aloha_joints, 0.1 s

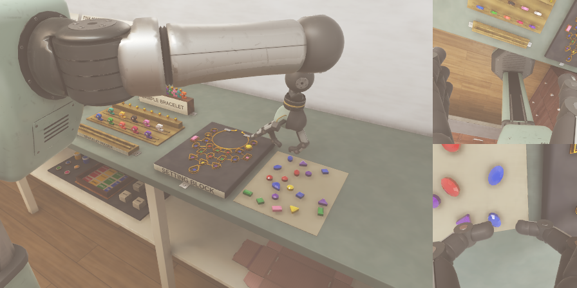R joints 92 60 -110 77 -70 9 35, 550 -468 47, 2 8 -100, 30 95 8, 23, tips 0 -21 129, 23 103 129, 0 19 131, -23 102 129. L joints 152 5 -140 73 -85 69 -139, 542 141 495, 0 0 -100, 0 -100 0, 126, tips 0 76 145, 23 -74 147, 0 -74 147, -23 -74 147. Torso joints 729. Base. Camera -313 -558 589, 80 29 -53, 33 -94 -1
[2.652, 0.083, -2.441, 1.266, -1.476, 1.200, -2.424, 1.00, 0.000, 0.076, 0.145, 0.023, -0.074, 0.147, 0.000, -0.074, 0.147, -0.023, -0.074, 0.147, 1.612, 1.053, -1.917, 1.349, -1.224, 0.152, 0.613, 0.18, 0.000, -0.021, 0.129, 0.023, 0.103, 0.129, 0.000, 0.019, 0.131, -0.023, 0.102, 0.129, 0.729, 0.000, 0.000, 0.000]

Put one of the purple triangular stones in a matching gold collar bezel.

[2.652, 0.085, -2.441, 1.267, -1.476, 1.200, -2.424, 1.00, 0.000, 0.076, 0.145, 0.023, -0.074, 0.147, 0.000, -0.074, 0.147, -0.023, -0.074, 0.147, 1.602, 1.057, -1.956, 1.235, -1.197, 0.184, 0.532, 0.18, 0.000, -0.022, 0.129, 0.023, 0.103, 0.129, 0.000, 0.019, 0.131, -0.023, 0.102, 0.129, 0.729, 0.000, 0.000, 0.000]
